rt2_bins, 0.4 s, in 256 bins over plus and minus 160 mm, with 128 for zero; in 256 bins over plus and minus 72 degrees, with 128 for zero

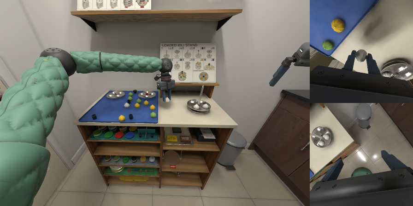R 571 -361 280, 33 -9 -94, -26 -97 0, 110. L 760 85 81, -13 -12 -98, 69 -73 0, 32. Base. Camera 149 19 397, 85 20 -49, 23 -97 0

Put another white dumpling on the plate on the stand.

0 128 128 128 128 128 128 0 160 58 130 128 128 142 184 128 128 128
